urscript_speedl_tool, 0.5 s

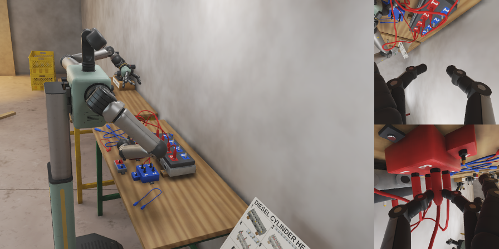R -277 933 1842, 6 42 90, -100 -3 8, 10, tips 0 -13 143, 23 78 145, 0 14 146, -23 77 145. L -297 593 2120, 69 54 -49, 58 0 82, 34, tips 0 27 145, 23 -103 129, 0 -25 147, -23 -103 129. Base. Camera 1026, 3 38 92, 100 -9 0

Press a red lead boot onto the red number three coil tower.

speedl(in_tool([-0.005, 0.002, -0.003, 0.00, 0.00, 0.00]), a=5) # right
rq_move(254) # right
set_thumb([0.000, 0.000, 0.000]) # right
set_index([0.000, 0.000, 0.000]) # right
set_middle([0.000, 0.000, 0.000]) # right
set_ring([0.000, 0.000, 0.000]) # right
speedl(in_tool([-0.013, -0.002, -0.016, 0.00, 0.04, 0.00]), a=5) # left
rq_move(186) # left
set_thumb([0.000, 0.000, 0.000]) # left
set_index([0.000, 0.000, 0.000]) # left
set_middle([0.000, 0.000, 0.000]) # left
set_ring([0.000, 0.000, 0.000]) # left
set_base([0.000, 0.000, 0.000])
